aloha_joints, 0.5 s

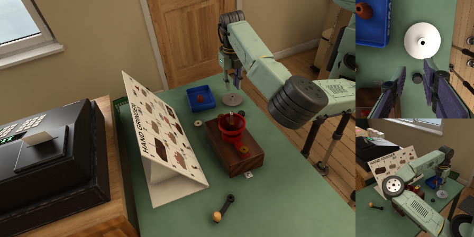R joints -11 113 71 114 61 97 -8, 467 -315 118, 0 1 -100, -98 19 0, 27. Torso joints 556. Base. Camera 915 273 672, -23 -69 -69, -87 46 -17
[-0.191, 1.970, 1.234, 1.998, 1.068, 1.695, -0.141, 0.23, 0.556, 0.000, 0.000, 0.000]

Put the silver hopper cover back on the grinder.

[-0.093, 1.937, 1.355, 2.044, 1.151, 1.586, -0.229, 0.23, 0.556, 0.000, 0.000, 0.000]
